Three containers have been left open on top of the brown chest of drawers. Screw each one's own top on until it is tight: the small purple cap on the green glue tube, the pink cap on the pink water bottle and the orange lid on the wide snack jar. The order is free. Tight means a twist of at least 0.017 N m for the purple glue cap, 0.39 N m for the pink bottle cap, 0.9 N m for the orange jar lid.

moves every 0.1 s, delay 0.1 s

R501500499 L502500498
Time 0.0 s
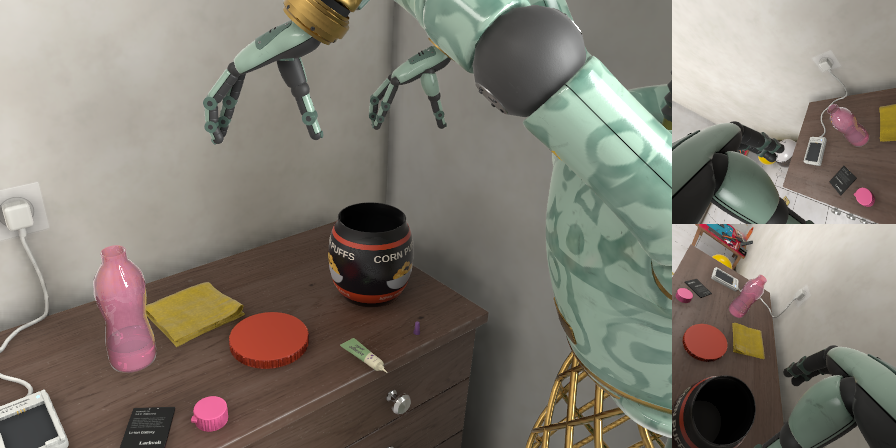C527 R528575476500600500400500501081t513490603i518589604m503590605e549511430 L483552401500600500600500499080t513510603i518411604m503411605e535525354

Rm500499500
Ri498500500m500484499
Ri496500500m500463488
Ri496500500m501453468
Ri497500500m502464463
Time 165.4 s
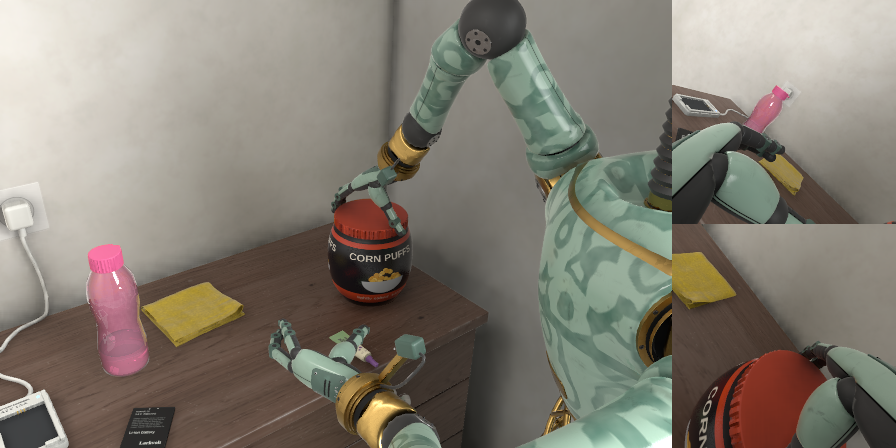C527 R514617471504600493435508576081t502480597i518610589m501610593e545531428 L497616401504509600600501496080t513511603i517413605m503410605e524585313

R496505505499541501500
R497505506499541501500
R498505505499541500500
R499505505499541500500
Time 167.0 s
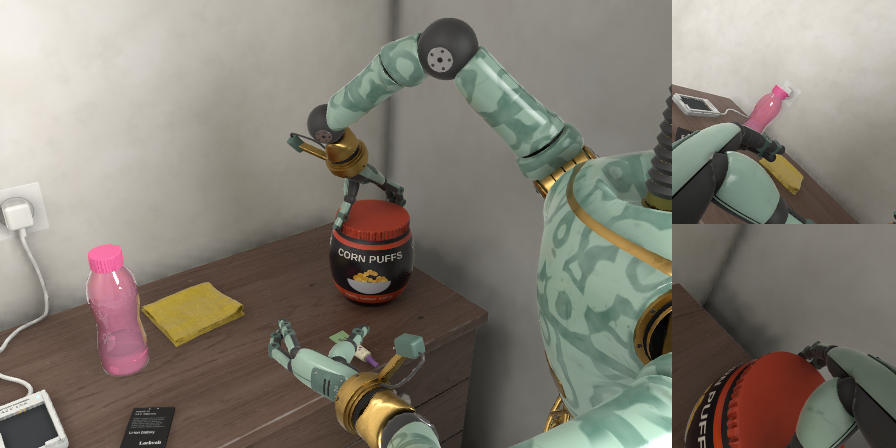C527 R512616477493600497580508559081t503480597i518610589m500609593e536540440 L497616401504509600600500496080t513511603i517413605m503410605e524585313

hold
hold
R489501497500494500500
R476501494500487500500
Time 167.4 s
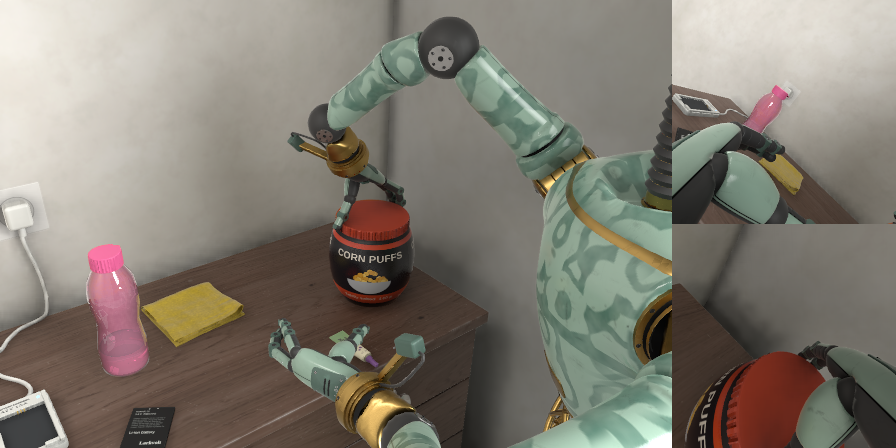C527 R511616477492600496579508560081t503481598i518610589m500609593e536539440 L497616401504509600600501496080t513511603i517413605m503410605e524585313

R469501492501483500500
R467501490501482501500
R466501488500481501500e490512498
R467501485500480501500
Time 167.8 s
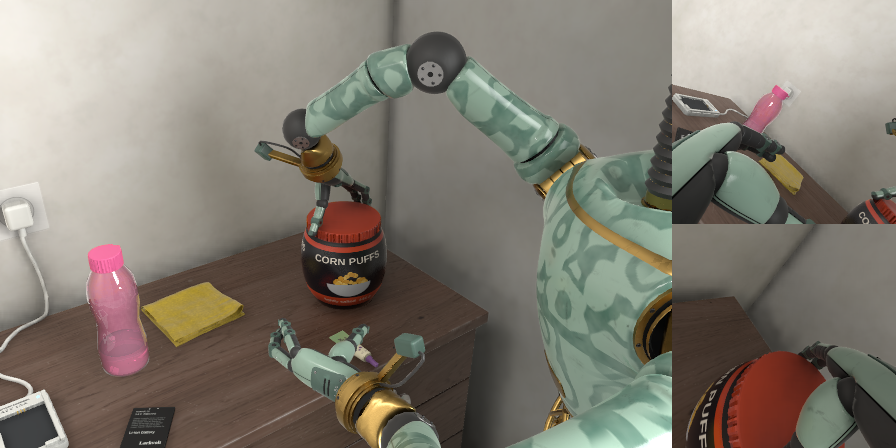C527 R498616473494600495562508578081t504481598i518610589m500610593e532543437 L497616401504509600600500496080t513511603i517413605m503410605e524585313

R471501481500479501500
R474501476500479501500
R478501471500479501500
R482501468500480500500
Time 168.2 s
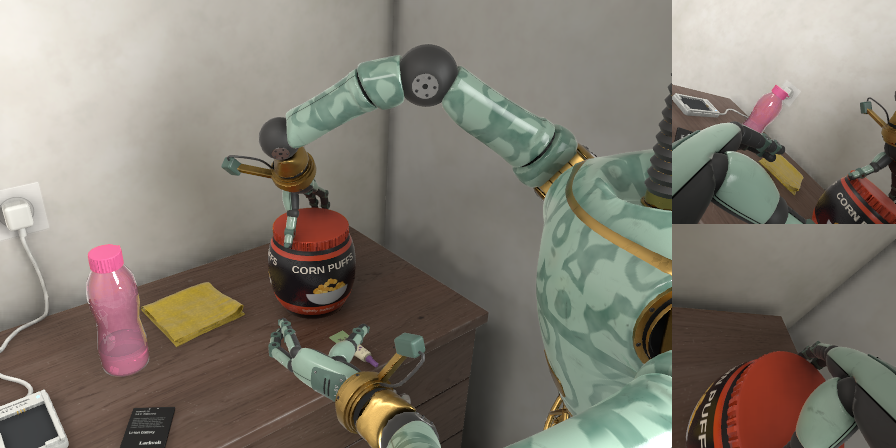C527 R485616465496600493535508594081t504481598i518610589m500610593e529546434 L497616401504509599600500496080t513511603i517413605m503410605e524585313

R484501467500480500500
R486501468499481501500
R490501472499485501500
R493501478500489501500
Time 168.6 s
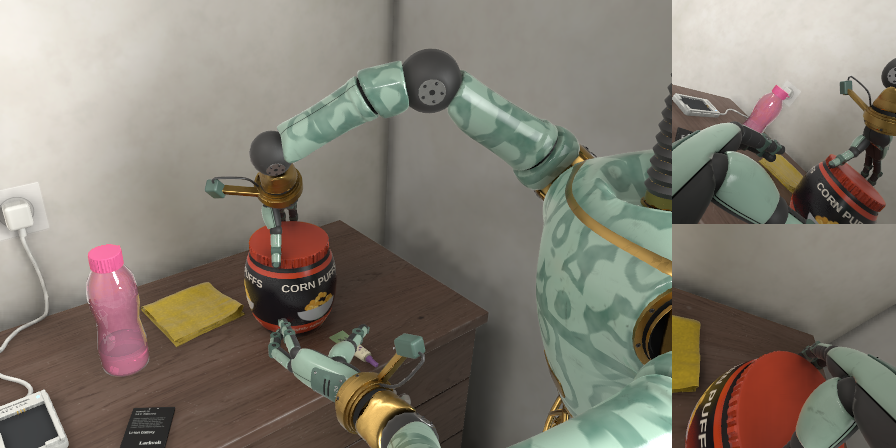C527 R478616451498600492507508599081t504481598i518610589m500610593e529546427 L497616401504509600600500496080t513511603i517413605m503410605e524585313

R496501488500493500500
hold
hold
hold
Rt497498498i503501500m500507496
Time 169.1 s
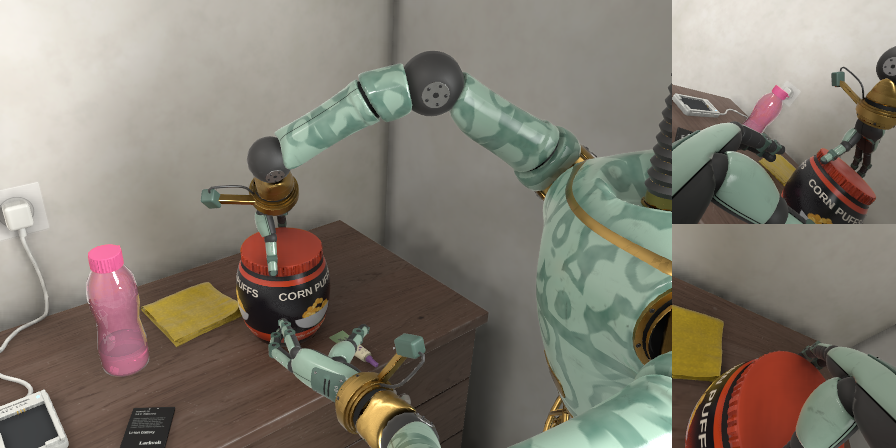C527 R477616447499600492499508600081t504481598i518610589m500610593e529546425 L497616401504509600600500496080t513511603i517413605m503410605e524585313

Rt492496496m503505498
Rt492495496m504504499
Rt495496497i501501500m503502501
Rt499499499m500501500
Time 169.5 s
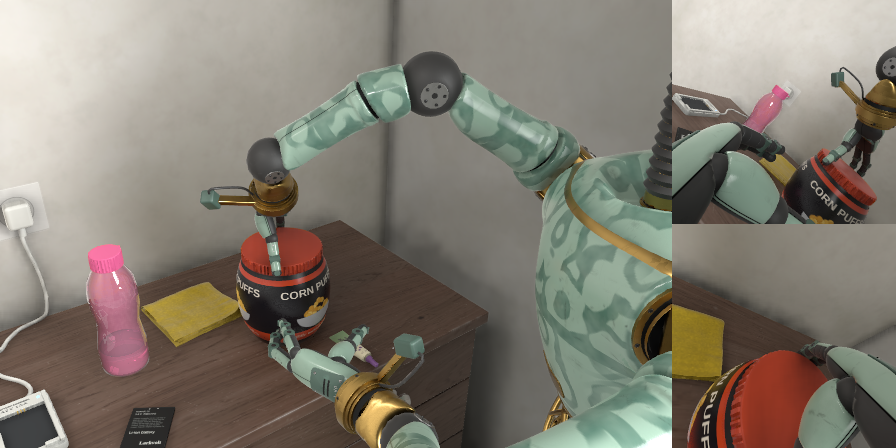C527 R476616447499600492499508600081t497478595i521612589m503615591e529546425 L497616401504509600600500496080t513511603i517413605m503410605e524585313

Rt501501501i501502499m499501501
Rt500501501i501502499m499499503
Rt498501500i501503498m500497504
Ri500503498m501498504
Rt498498498i500502498m501499502
